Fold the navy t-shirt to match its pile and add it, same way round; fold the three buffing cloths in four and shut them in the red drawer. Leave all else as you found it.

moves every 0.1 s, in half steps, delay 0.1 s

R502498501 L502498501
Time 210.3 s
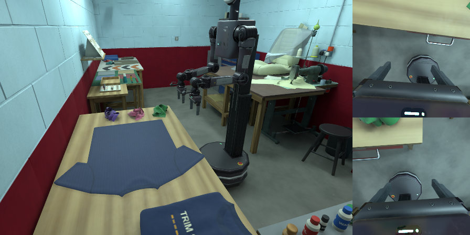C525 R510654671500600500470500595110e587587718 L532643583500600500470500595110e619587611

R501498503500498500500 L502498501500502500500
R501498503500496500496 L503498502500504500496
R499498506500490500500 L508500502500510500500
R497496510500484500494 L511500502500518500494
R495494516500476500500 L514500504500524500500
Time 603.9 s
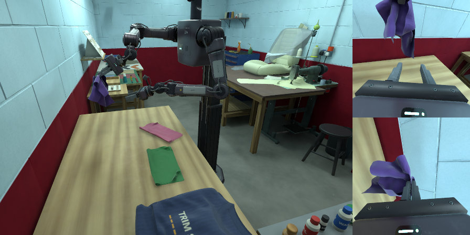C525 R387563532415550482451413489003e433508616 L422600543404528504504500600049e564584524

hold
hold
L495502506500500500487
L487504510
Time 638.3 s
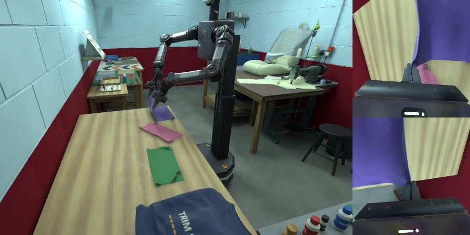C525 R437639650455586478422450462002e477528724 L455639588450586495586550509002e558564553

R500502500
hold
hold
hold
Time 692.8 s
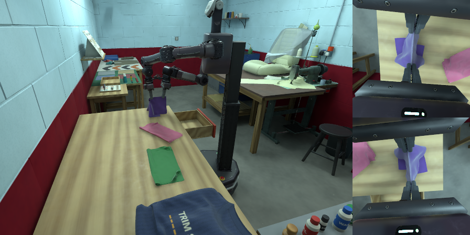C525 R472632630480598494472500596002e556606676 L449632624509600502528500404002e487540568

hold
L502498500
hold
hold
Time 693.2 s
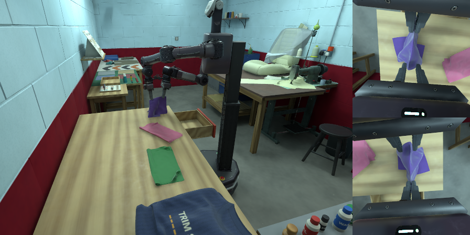C525 R472632630480598494472500596002e557606676 L449632624508600502528500404032e487540568

hold
hold
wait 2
L502488498
L501476494e500476498
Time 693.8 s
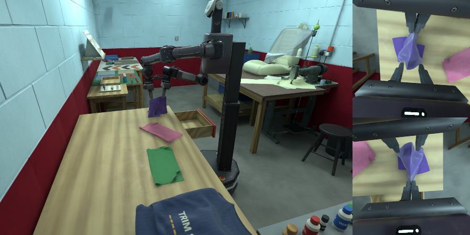C525 R472632630480598494472500596002e557606675 L449632624508600502528500404040e487540568

L499468490e498460498
L500466484e499460494
R502496502499498504500 L505476481500498502500e501466482
R498494502499498506500 L510492475499494504500e504474476
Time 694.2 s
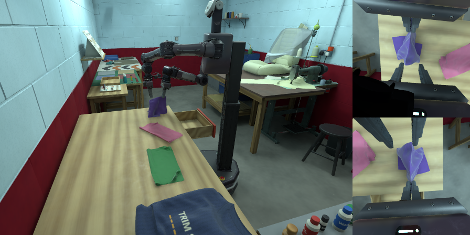C525 R472632630480598494472500596002e556606675 L449625621508600502528500404040e487532566

R496490499499498506500 L513500468501492504500e507486467
R492488499499498506500 L516502460501492504500
R490486501499498506500 L521502451501492504500
R488484500499498506500 L522502445501492504500
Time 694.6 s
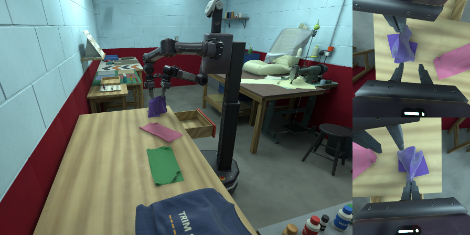C525 R470630630476597493471500596002e556606677 L452626613505600503533501406040e489529557

R486484500499498506500 L525504443501492504500
R484484502497498506500 L525504443501492504500
R482484501497498506500 L524504445500492502500
R480484499499498508500 L524506449500492502500
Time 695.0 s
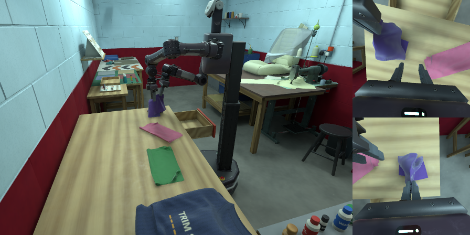C525 R466627630472596491469500595002e554606677 L456627600501600504539504408040e494529542

R478488499499498508500 L521506457501494504500
R478492499499498506500 L519506464501494504500
R476494498499498506500 L519506470500492502500
R470498496499498508500 L518508476500492500500
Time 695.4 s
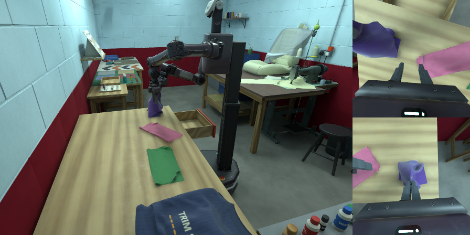C525 R461625629467594490468499595002e551605677 L460628591498600505544505410040e500530532

R463500492499498508500 L515510480500492500500
R455502491497498508500 L515512482500494500500
R449504488497498508500 L515512484500494500500
R445504486499498508500 L515514484498492500500
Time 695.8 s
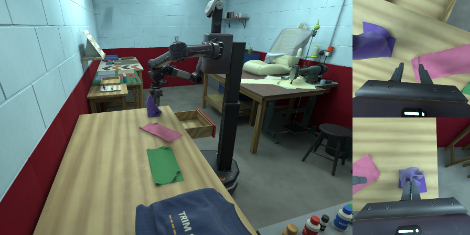C525 R452625627462592488466498594002e545603679 L463631586498600505549506413040e503531528

R445504486499498508500 L516514486498492500500
R445506486497498508500 L516514488500492500500
R449508486497498508500 L511512492500492500500
R453508487499498508500 L509510493500494500500
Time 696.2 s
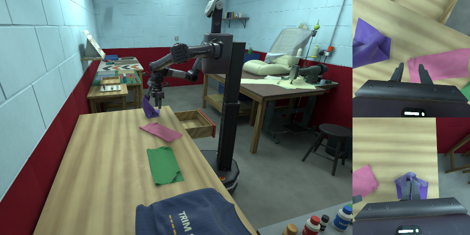C525 R439627624458590487465497594002e535599680 L466634582498600505554505416040e505533525

R457512490499498506500 L509510495500496500500
R463516490497500504500 L509510495500496500500
R467524491497500504500 L509510495
R467530491 L507508495
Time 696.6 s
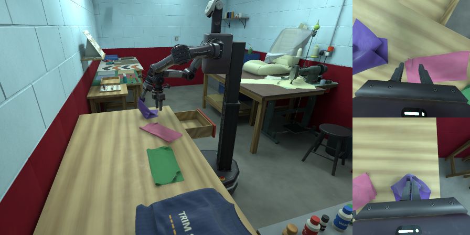C525 R429631621455588486465497594002e528595680 L467637581498600505557505418040e507534524

R469536493500500502500 L507506497500498500500
R469542493499500504500 L507508497
R471548494 L506508499500498500500
R473552494 L506506499
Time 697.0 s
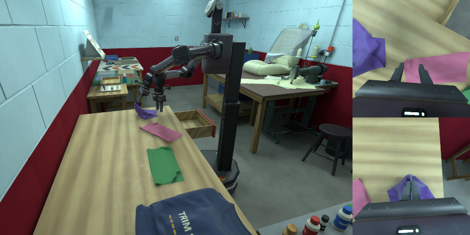C525 R422640619453587486465496593002e523591678 L468639580498600505558505419040e507535523

R475556492 L504506499500498500500
R477556493498500502500 L504506501
R486538496
R498514500500500502500
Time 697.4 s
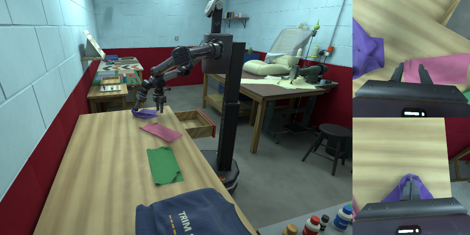C525 R415653617453587485465497593002e517584673 L469641580498600505559505419040e507536523

R504500503
hold
L502498500
hold
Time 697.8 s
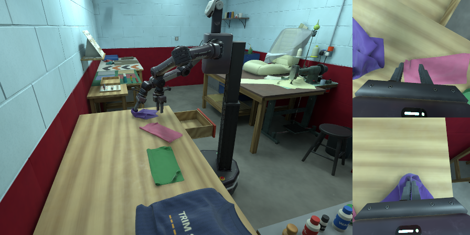C525 R415653617452587485465497593002e516583671 L469641580498600505559505419040e507536523

hold
R506496503 L500500502
hold
hold
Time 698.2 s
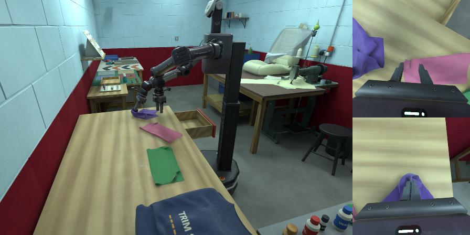C525 R415653617452587485465497593002e517584672 L468641579498600505559505419040e507536523

hold
R504496503500500500537
hold
R504498503
hold
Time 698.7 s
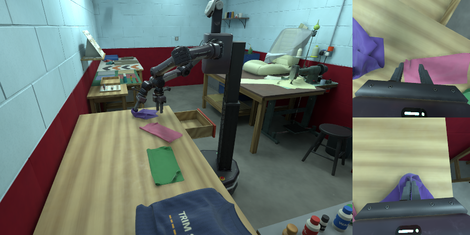C525 R415653617452587485465497593002e517584672 L468641580498600505559505419040e507536523

R504492503
R506484503
R509480505
R511476506500500498500
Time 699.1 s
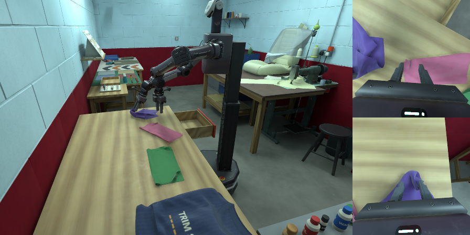C525 R416652617452587485465497593039e517584672 L468641580498600505559505419040e507536523

R515472506501500496500
R519468505
R523466507500500498500
R523464509501500496500
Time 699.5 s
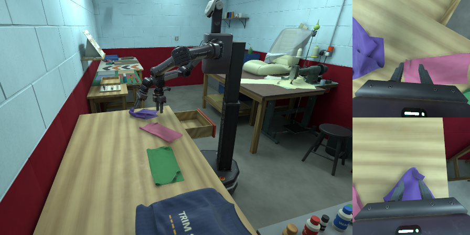C525 R418646618454587485464497593039e519587675 L468641580498600505559505419040e507536523

R515476506
hold
hold
hold
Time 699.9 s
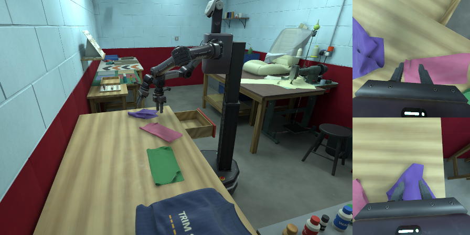C525 R421642619455588486464497593039e521589677 L468641580498600505559505419040e507536523

R504496501
R504488503e492484501 L504488503e497490504
R504474503e490468501 L504472503e497476504
R502458502e492456497 L502458502e497464504
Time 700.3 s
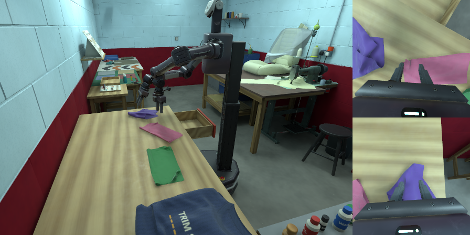C525 R421641618455588486464497593039e521588677 L468640580498600505559505419040e507535523

R504448503e495454495 L502450502e498458502
R504448503e495454495 L504448501e498456502
R504456503e495454495 L504454501e497458504
R502460502e495454495 L502460502e495462503
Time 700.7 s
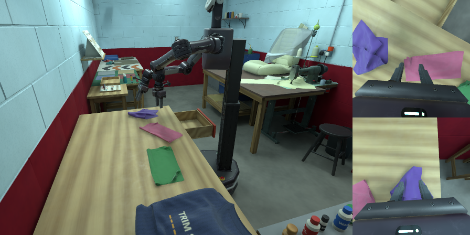C525 R421631619455588486464497593039e521580677 L468630580498600505559505419040e508526523

R502460502e495454495 L502462502e495464505
R502464502e494454497 L502466502e495464505
R504478503e494462497 L504478503e495474507
hold
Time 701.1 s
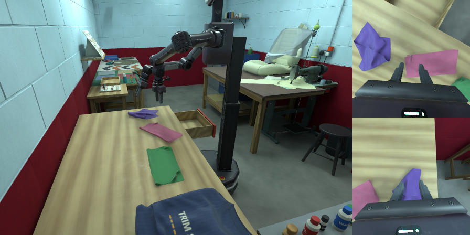C525 R421623619455588485464497593039e521571677 L468622580498600505559505419040e507517523

hold
hold
hold
hold
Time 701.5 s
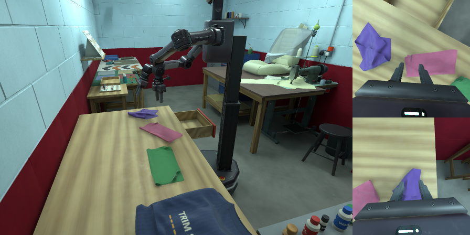C525 R421622619455588486464497593039e521569677 L468621580498600505559505419040e507516523

R511498506
R519502509502500498500 L502500502
R532508515505500497500
R543510521505498495500 L504502503
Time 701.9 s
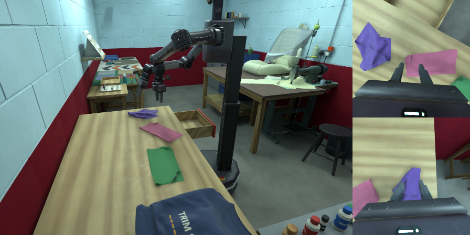C525 R423622619456589486464497593039e522570678 L468621580498600505559505419040e507516523

R556516529505496491500 L503506505
R566518534506496489500 L503508508500502500500
R570522533506496489500 L501510510
R570522533508496489500 L500512512502502500500
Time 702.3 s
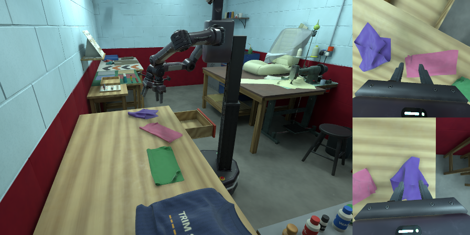C525 R434626625462592489462495592039e529576682 L468623580498600505558505419040e507517524

R566522530508496487500 L498514512
R563524525508496487500 L498514512
R562524521508498489500 L498514514500502500500
R562524521507498491500 L498516516
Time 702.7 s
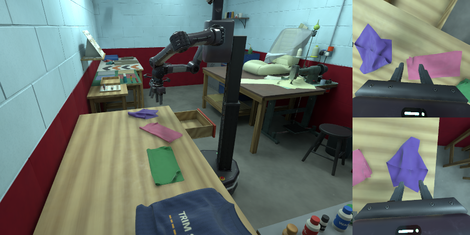C525 R449631631470595493459494591039e538581685 L468626583498600506558506419040e505519526

R560526521505496493500 L493518519502504500500
R558526519503498492500 L490520525
R556526518505498493500 L487524530502502500500
R554526516505498493500 L487526534502504498500
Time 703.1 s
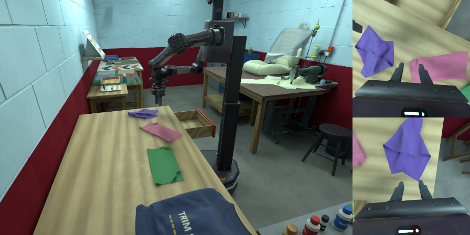C525 R462637635477597497457492590039e547585688 L466630586499600507556506417040e502521530

R549526513505498493500 L487526536
R541524512505498493500 L484526538500502500500
R533520507503498494500 L488528543502504500500
R528520504503498494500 L489528547
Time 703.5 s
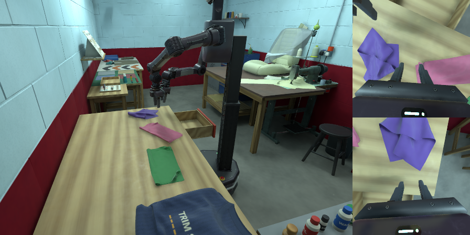C525 R472643638482598501455491589039e553586691 L462637594500600508554507416040e497526538

R524518500503498494500 L490528553502504500500
R523518497 L489528561502504500500e478520564
R521516493502500498500 L490528567502504500500
R519514493503500496500 L490528569
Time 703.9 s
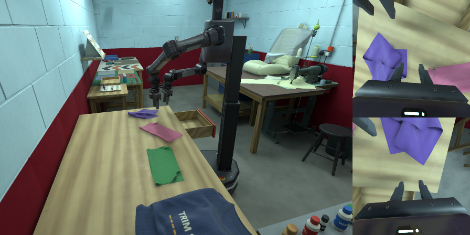C525 R477647637485599502453491588039e555587691 L459644606501600510551508415040e493531549

R514508490 L493524562502502500500
R510506489500498498500 L494520552502504500500
R507504493 L497512534
R505502495 L499506520
